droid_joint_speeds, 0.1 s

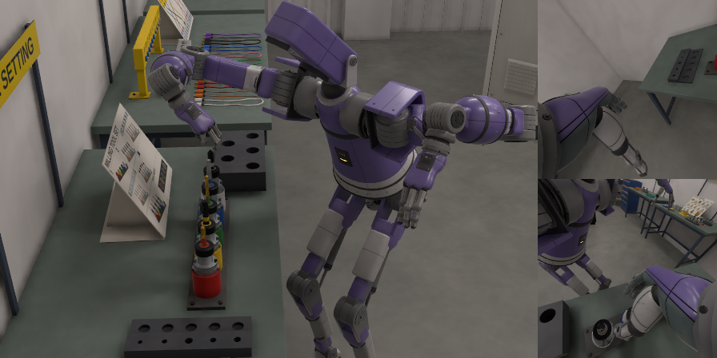R joints 142 68 -97 106 134 -97 -41, 361 -250 284, -34 -18 -92, -5 98 -18, 58, tips 15 10 124, 24 83 126, 6 83 125, -10 40 66. L joints 102 118 -46 128 98 -73 27, 334 429 322, 0 0 -100, -99 -17 0, 96, tips 15 12 123, 21 -106 124, 4 -106 125, -13 -107 122. Torso joints 384. Base. Camera 1569 1148 1217, -62 -60 -50, -69 73 -1

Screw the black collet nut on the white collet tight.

[-0.11, -0.49, 0.01, -0.31, -0.03, 0.16, 0.00, 0.40, 0.000, 0.000, 0.000, 0.000, 0.000, 0.000, 0.000, 0.000, 0.000, 0.000, 0.000, 0.000, 0.00, 0.00, 0.00, 0.01, 0.00, 0.00, 0.00, 0.00, 0.000, 0.000, 0.000, 0.000, 0.000, 0.000, 0.000, 0.000, 0.000, 0.000, 0.000, 0.000, 0.000, 0.000, 0.000, 0.00]
